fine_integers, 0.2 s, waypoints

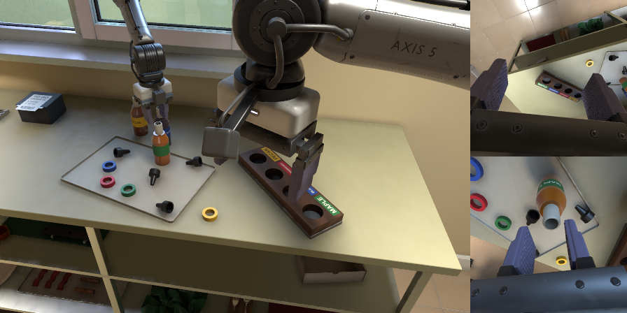R 179 -323 179, 0 0 -100, -96 27 0, 39. L 483 234 457, 0 0 -100, 0 -100 0, 94. Base. Camera 764 403 718, -64 -47 -60, -61 79 2
17938,-32287,17946,-18958,24999,-43,3895,48256,23356,45716,31409,3,-6,9400,0,0,0

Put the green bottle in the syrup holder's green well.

17402,-32442,17614,-18999,24976,-32,3894,48249,23362,45702,31411,-3,3,9400,22,-30,6
